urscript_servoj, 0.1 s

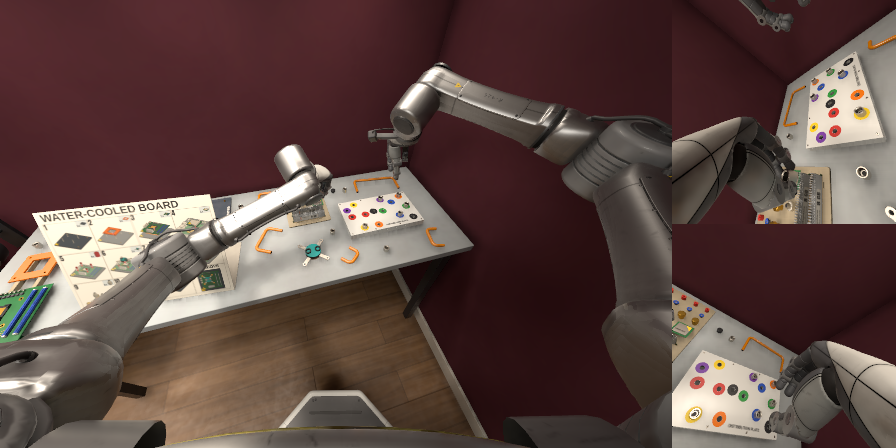R joints 79 52 -64 85 -122 81 -129, 722 -186 1061, -6 -13 -99, 100 -7 -5, 30, tips 15 28 134, 25 74 135, 7 73 135, -11 44 71. L joints 51 27 -48 97 28 -74 21, 730 55 958, 20 18 -96, -79 62 -5, 12, tips 16 -36 134, 26 -64 135, 6 -63 135, -11 -46 60. Torso joints 759. Base. Camera 137 -1 1457, 68 0 -74, -1 -100 0
servoj([1.3760, 0.8993, -1.1085, 1.4851, -2.1210, 1.4102, -2.2432]) # right
rq_move(182) # right
set_thumb([0.015, 0.028, 0.134]) # right
set_index([0.025, 0.074, 0.135]) # right
set_middle([0.007, 0.073, 0.135]) # right
set_ring([-0.011, 0.044, 0.071]) # right
servoj([0.8899, 0.4762, -0.8432, 1.6977, 0.4968, -1.2981, 0.3740]) # left
rq_move(227) # left
set_thumb([0.016, -0.036, 0.134]) # left
set_index([0.026, -0.064, 0.135]) # left
set_middle([0.006, -0.063, 0.135]) # left
set_ring([-0.011, -0.046, 0.060]) # left
set_torso([0.759])
set_base([0.000, 0.000, 0.0000])

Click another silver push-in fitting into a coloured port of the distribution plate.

servoj([1.3754, 0.9007, -1.1098, 1.4905, -2.1253, 1.4094, -2.2400]) # right
rq_move(183) # right
set_thumb([0.015, 0.027, 0.134]) # right
set_middle([0.007, 0.074, 0.136]) # right
set_ring([-0.011, 0.044, 0.070]) # right
servoj([0.9165, 0.4089, -0.9151, 1.6012, 0.4800, -1.1968, 0.2812]) # left
rq_move(255) # left
set_thumb([0.014, -0.048, 0.131]) # left
set_index([0.025, -0.056, 0.133]) # left
set_middle([0.006, -0.059, 0.134]) # left
set_base([0.000, 0.000, -0.0003])
